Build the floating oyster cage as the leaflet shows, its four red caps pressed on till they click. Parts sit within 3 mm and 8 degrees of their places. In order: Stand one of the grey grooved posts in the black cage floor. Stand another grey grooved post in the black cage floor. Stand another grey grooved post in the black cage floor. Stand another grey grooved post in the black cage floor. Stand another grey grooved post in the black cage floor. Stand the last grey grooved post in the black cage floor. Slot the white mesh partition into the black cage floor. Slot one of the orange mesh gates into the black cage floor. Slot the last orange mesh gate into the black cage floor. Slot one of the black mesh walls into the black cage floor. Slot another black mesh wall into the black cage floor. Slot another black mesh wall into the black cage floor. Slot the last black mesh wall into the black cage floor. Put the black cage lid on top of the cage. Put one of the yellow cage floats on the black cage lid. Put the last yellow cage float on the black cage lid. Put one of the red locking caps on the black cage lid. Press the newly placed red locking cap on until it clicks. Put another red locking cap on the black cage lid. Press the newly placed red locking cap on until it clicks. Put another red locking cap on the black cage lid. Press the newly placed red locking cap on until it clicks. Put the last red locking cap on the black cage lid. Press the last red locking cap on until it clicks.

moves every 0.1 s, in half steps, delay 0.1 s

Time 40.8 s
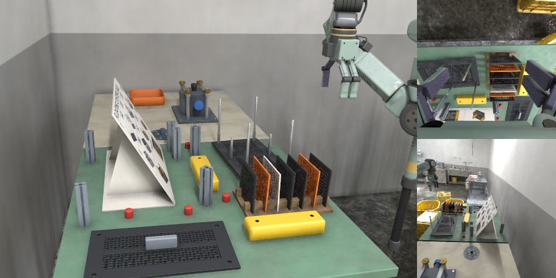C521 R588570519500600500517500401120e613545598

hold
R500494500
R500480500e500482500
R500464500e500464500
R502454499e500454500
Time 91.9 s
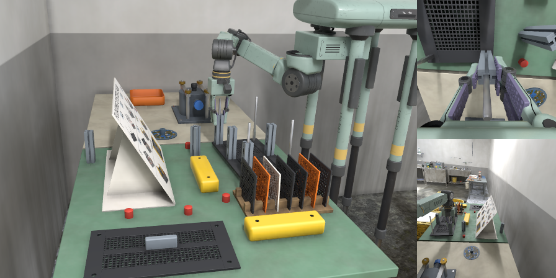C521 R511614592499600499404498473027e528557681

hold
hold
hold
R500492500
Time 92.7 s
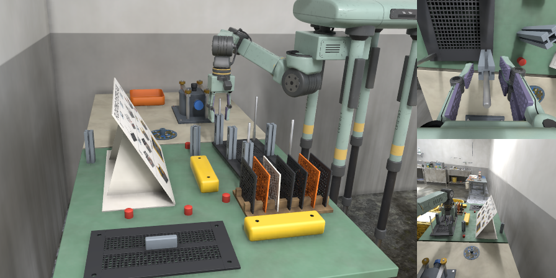C521 R511607592499600499404498473045e530553680

R499396498499502496500
R491398499497504497500
R477408501495506497500
R453426505491510497509
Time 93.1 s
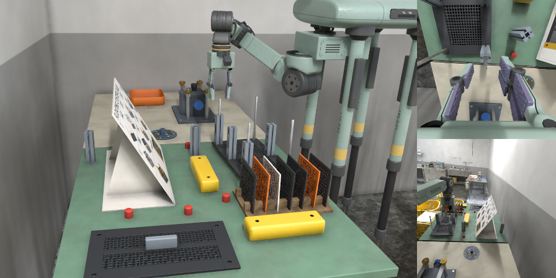C521 R510586592500600497403499475045e531546678

R425440508486514496500
R405458512484514497500
R393468514482514497500
R390480512482514497500
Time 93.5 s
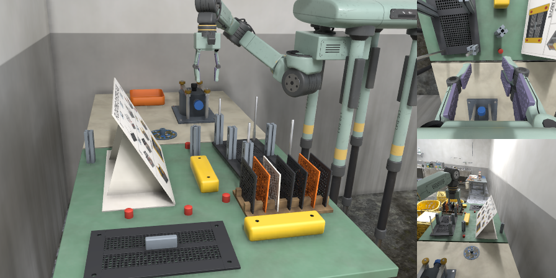C521 R493574594502599487401500484054e529548676

R390486512480516498500
R388490511479516500500
R386492512477516501500
R387496509477516501500
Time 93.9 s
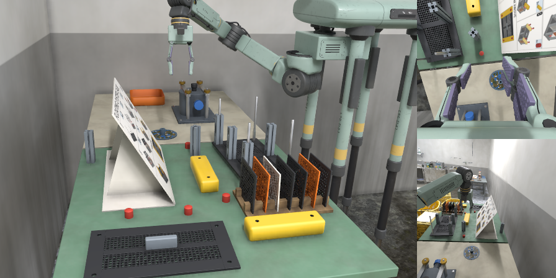C521 R471571596502596472400501495054e523552673

R385498508475518502500
R387502507474516504500
R385506508472516505500
R386510505472516505500
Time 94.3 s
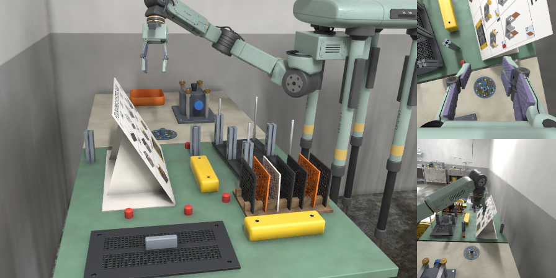C521 R447570598498589455400500506054e516558667

R384514500470518505500
R389522494470518505500
R391532487468518506500
R396544479467516509500
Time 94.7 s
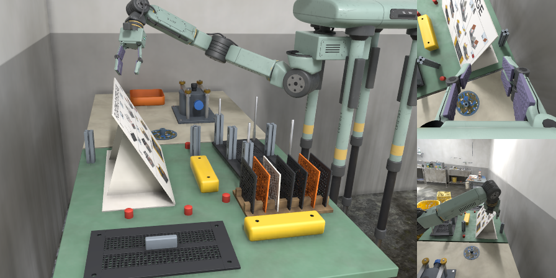C521 R424573598490578438402501518054e509565657

R408558469468514510500
R421570458468510510500
R441580448471504509500
R459586438475500508500
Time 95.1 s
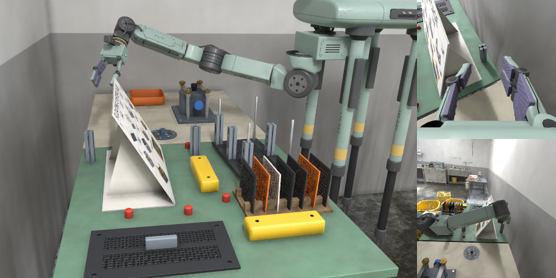C521 R406586592481561423403500525054e503577649

R480590433479496507500
R495586432483494506500
R504586429484492503500
R508574432488492502500
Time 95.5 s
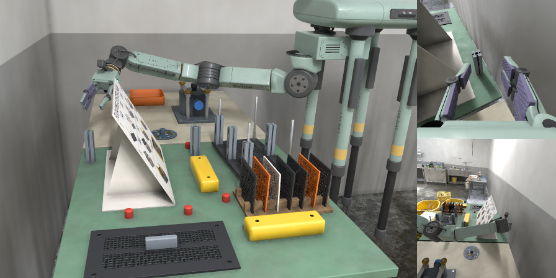C521 R403604578481548414402500521054e502591644

R510556446494494502500
R508538460497496503500
R507524470
R506518479
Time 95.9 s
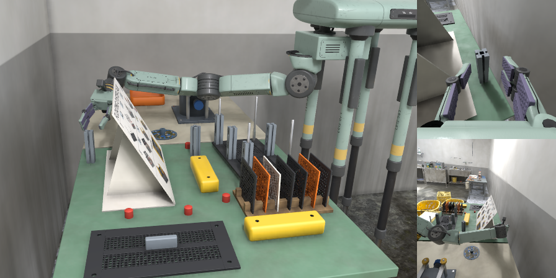C521 R404615567484544411401499517054e502598640

hold
hold
hold
hold
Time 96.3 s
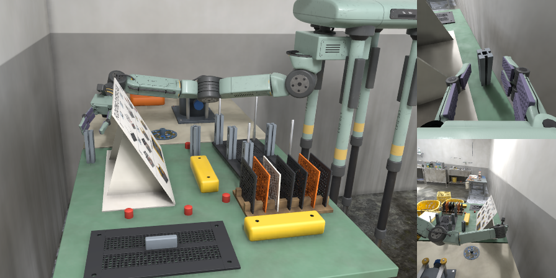C521 R405616566484544412401499517054e502599641

R498504488
R498508475499498498500
R497514463
R495514459
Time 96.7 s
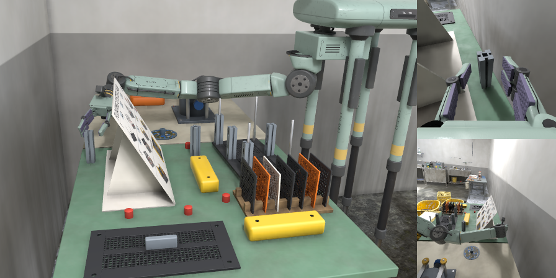C521 R404618561486544411401500516054e501598636

R497512465
R498508475
R498506486
hold
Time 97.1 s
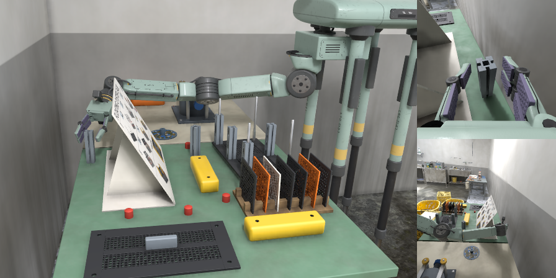C521 R404620556486544411401500516054e500599632

R500500500
R501498502500502500461
hold
hold
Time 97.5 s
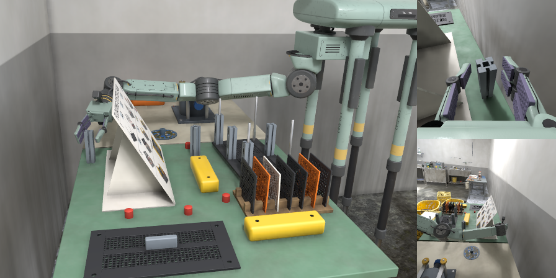C521 R404620556485544411401500517050e500599633

hold
hold
hold
hold
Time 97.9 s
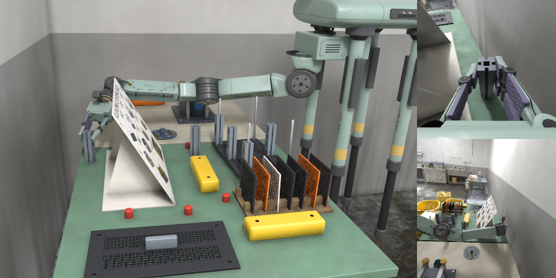C521 R404620556485544411401500517026e500599633

hold
R500498500
R501486502
R501470508
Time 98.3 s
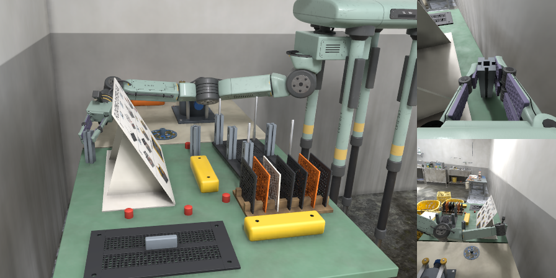C521 R404619556485544411401500517025e500599633

R498450528
R495436550
R494432573500502500500
R495436583
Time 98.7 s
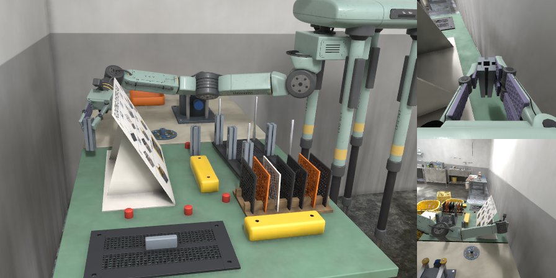C521 R403607565484544412402500518025e500593638

R497436583500502500500
R498428578500504500500
R501424573
R506420570500502500500
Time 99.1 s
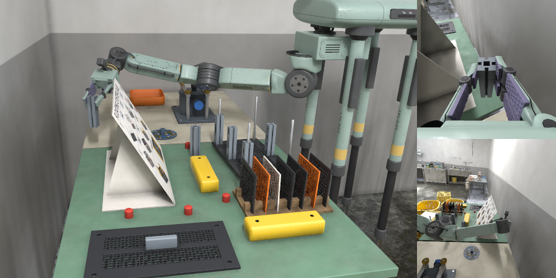C521 R403592582482544412402500520025e502584645

R515418560
R529416550
R548418537500496500500
R564422528500494500500
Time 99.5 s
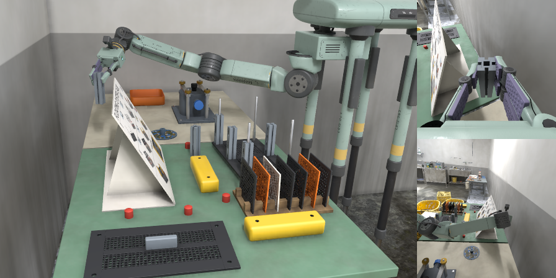C521 R409574593482544412402500520025e505577653

R575436518499490498500
R580450512499490498500
R565468506500492500500
R545480502500494500500
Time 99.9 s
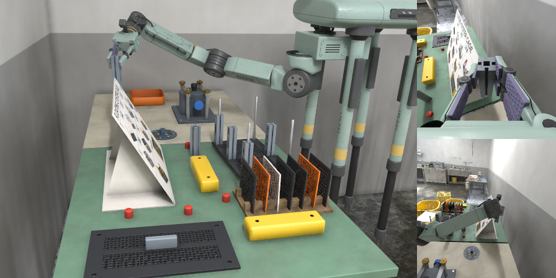C521 R424563596486545412401499515025e511577666

R523492499
hold
hold
hold
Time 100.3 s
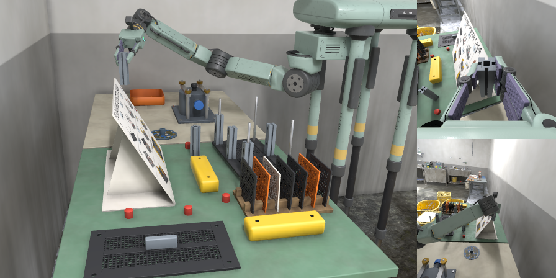C521 R427562596488544411401500513025e512578667

B498502499
B493508495
B486516490
B479524485
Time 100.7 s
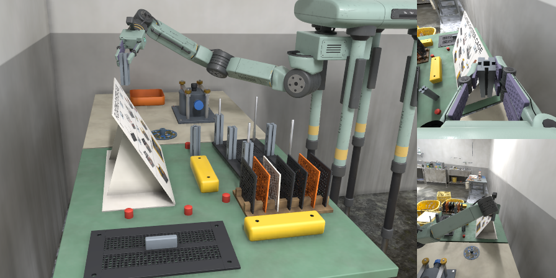C521 R429563597487544411401500515025e516578666

B473530481
B469536477
B466539475
B465540475
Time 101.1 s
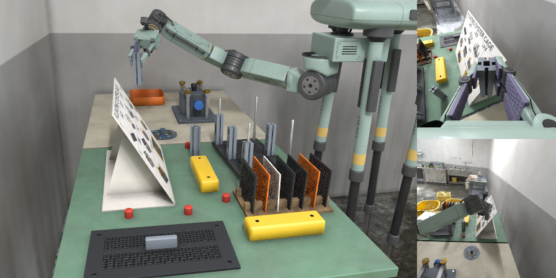C521 R443562598481544412402500521025e533578663

B465540475
B468538476
B473532479
B478526483
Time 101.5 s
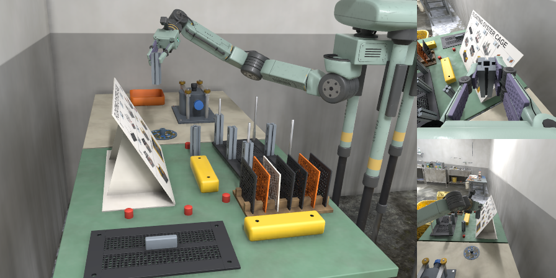C521 R458562599475545414404500528025e552578657

B483519488
B490510494
hold
hold
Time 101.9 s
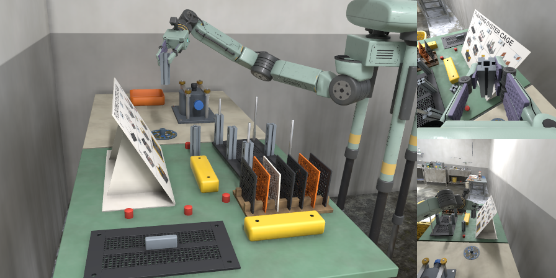C521 R463562599473545415405500530025e559578655

hold
hold
hold
hold
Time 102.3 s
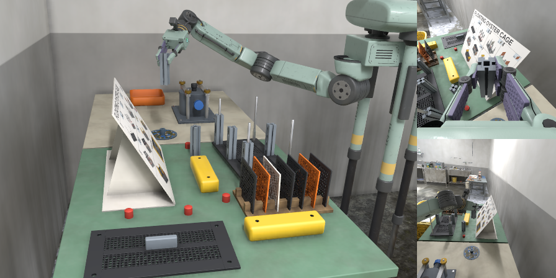C521 R462562599473544414405500530025e558578655

hold
R517500501500496500500
R536500501500492500500
R564500504500488500500
R591502502500482500500
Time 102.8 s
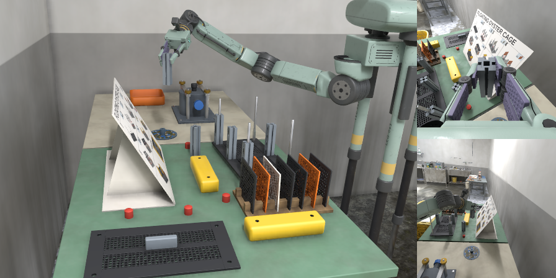C521 R467562599476544414404500527025e562580658

R607502505500478500500
R611502504499476498500
R611502504499476498500
R614504503499474498500
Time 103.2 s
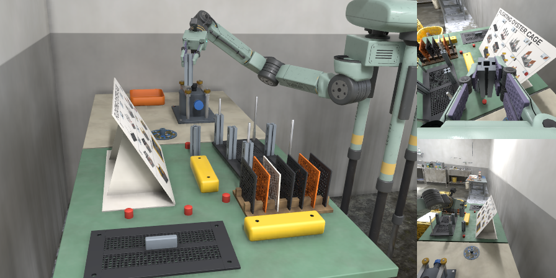C521 R489563600489544411401500513025e571587667

R613504505498474501500
R611504504500474500500
R609504505499476498500
R611504504499474498500e540524521
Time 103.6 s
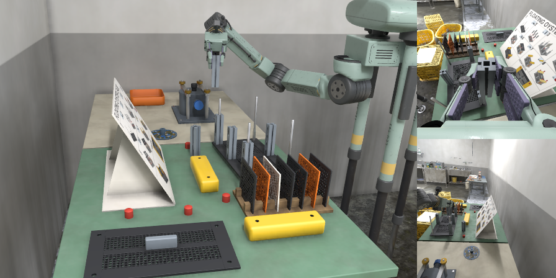C521 R513564601504544410400499496025e580595672

R611508506499474498500
R609512507500476500500
R596518505500480500500
R577520504499484498500
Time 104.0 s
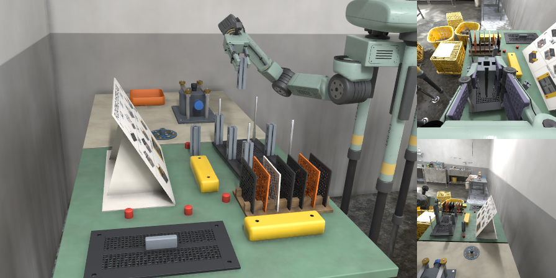C521 R535566602518544412402499480025e589601675

R551520502499490498500
R528516502
hold
R502504499500498500500
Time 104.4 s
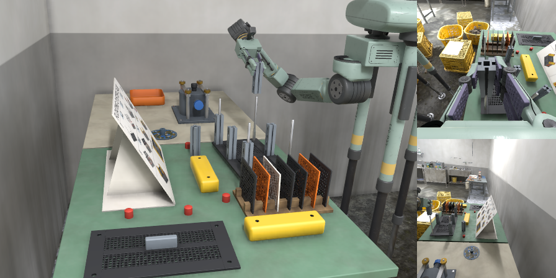C521 R545569602523543413403500474025e592606676

R500500500
hold
hold
hold
R500506500
